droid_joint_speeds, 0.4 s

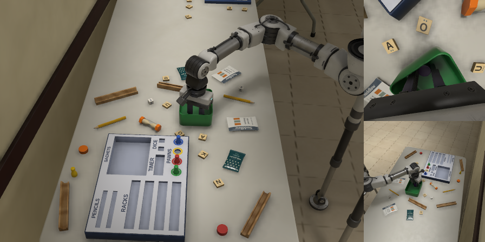R joints 45 95 -90 94 95 -89 -18, 783 18 19, 0 0 -100, 92 -40 0, 30. Torso joints 472. Base. Camera 797 1136 1056, 2 -73 -69, -100 -4 1

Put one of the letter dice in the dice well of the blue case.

[0.00, 0.04, 0.05, -0.01, 0.04, -0.05, 0.00, 0.59, 0.000, 0.000, 0.000, 0.000]
